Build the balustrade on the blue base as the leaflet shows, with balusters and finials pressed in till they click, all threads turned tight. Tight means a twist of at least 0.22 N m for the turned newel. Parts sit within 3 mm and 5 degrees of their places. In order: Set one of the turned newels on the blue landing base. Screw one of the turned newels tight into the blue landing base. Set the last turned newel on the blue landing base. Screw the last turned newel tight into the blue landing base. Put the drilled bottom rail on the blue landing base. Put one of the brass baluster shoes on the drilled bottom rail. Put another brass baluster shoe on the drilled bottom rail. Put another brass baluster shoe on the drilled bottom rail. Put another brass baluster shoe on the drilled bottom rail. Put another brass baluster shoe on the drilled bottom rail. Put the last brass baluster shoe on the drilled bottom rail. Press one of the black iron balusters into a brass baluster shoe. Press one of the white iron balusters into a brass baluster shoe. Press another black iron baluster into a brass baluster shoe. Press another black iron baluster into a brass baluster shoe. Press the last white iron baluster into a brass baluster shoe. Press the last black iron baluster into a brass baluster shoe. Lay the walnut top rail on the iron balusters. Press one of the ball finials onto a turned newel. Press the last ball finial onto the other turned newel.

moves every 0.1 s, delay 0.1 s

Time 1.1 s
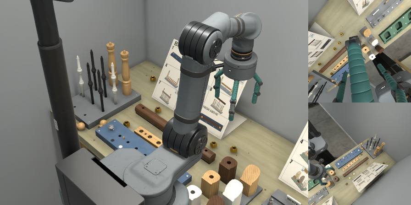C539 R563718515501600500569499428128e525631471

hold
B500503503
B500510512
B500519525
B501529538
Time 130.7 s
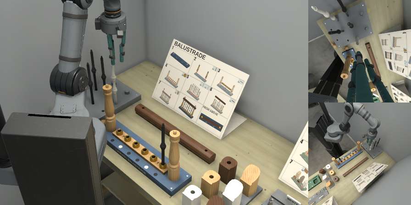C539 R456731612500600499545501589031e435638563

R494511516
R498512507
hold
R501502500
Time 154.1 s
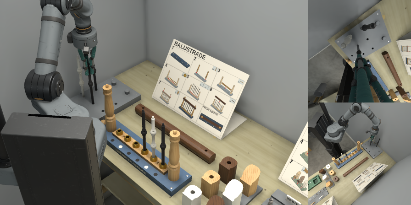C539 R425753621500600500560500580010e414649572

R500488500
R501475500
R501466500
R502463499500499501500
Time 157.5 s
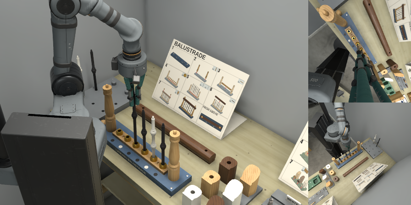C539 R477738547500600499559500580010e430631536

R500511500
R501514500
R500516500
R500516500
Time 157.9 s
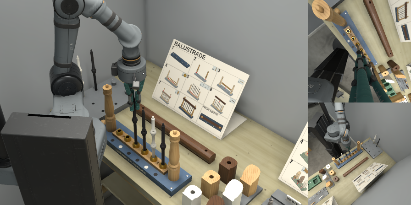C539 R477744547501600499559500581010e433632536

R499516500e508505503
R499513499e506505502
R500509499e505503502
R500507500
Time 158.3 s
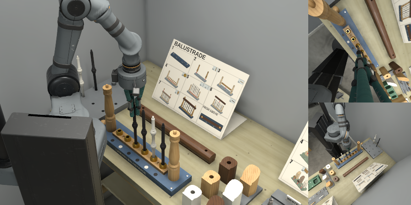C539 R477750547501600499559500581010e437634537

R500508500
hold
hold
R499510501
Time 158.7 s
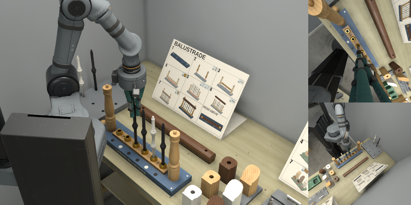C539 R477751546501600500559499581010e438634538

R499512501
hold
hold
R500505500
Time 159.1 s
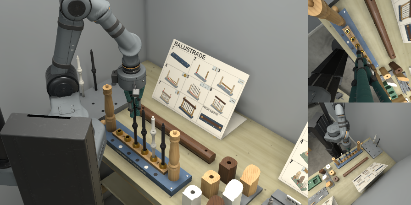C539 R477751547502600500559499580010e438634538

R500500500
R500499500
hold
hold
R500500500500500500516
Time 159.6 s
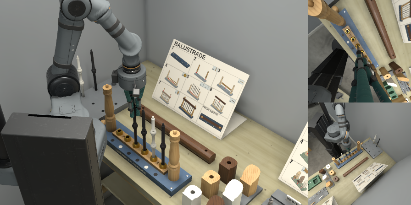C539 R477751547501600499559500581010e437634538

hold
hold
hold
hold
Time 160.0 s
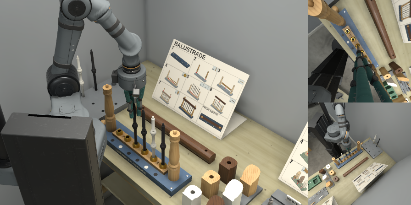C539 R477751547501600500559500581022e437634538

hold
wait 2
R500488500
R499474501500500500506
R495464505500498500500
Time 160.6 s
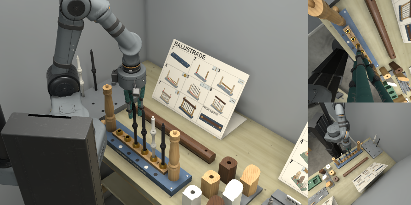C539 R477749547501600499559500580026e436633537

R490461512500496500500
R482468525500492501500
R474478535500488501500
R469484540501486501500
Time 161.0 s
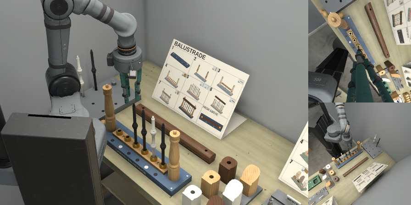C539 R472733552502600500554499584032e423631535

R468486540501485501500
R469486541501485501500
R469487540501486501500
R469489541501486502500
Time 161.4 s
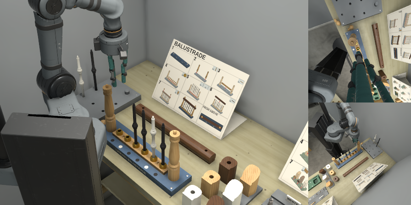C539 R458726572501600500533500594032e417631535

R469492542502486502500
R470497542502486501500e496504518
R469500542502486501500
R468503543502485501500
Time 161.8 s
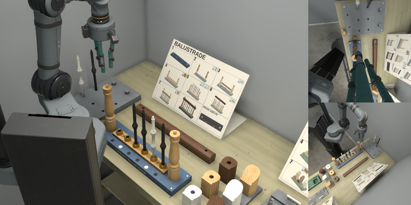C539 R447723588500600501515499599032e416632540

R470506543502486501500
R471508543502486500500
R470509543502486500500
R469510542502486501500
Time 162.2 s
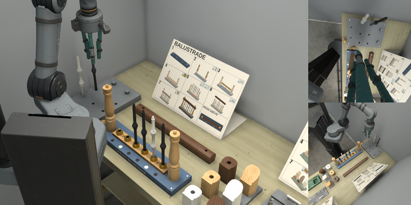C539 R433725606499600502494498600032e415636552

R470511541502486501500
R471512540503486501500
R473512538503487501500
R478512530502490500500
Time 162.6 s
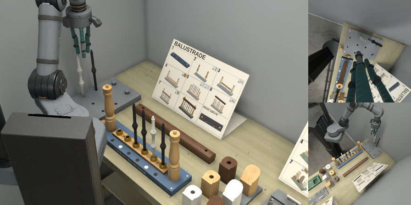C539 R420729624498600503473497596032e413642566

R484512522502492500500
R492512513
R498512506501498501500
R500507502
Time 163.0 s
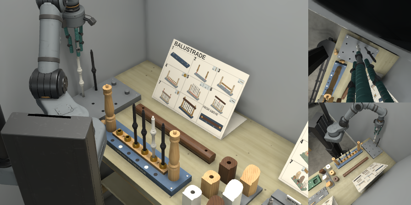C539 R413735634498600504462496592032e410648574

R500502501501500500500
R500500500
hold
hold
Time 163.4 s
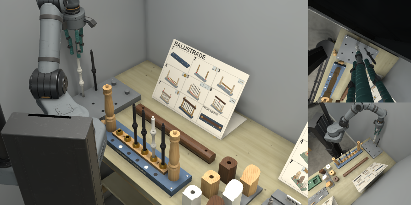C539 R412736635497600504461495592032e410648575

hold
hold
hold
R500511500
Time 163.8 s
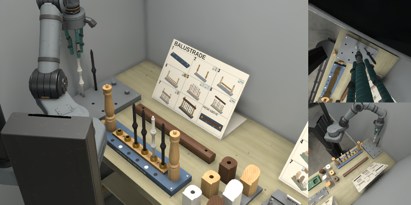C539 R413736635497600504461495592032e410648575

R500523501
R500530501
R499530501500499500468
R499524500e496510504
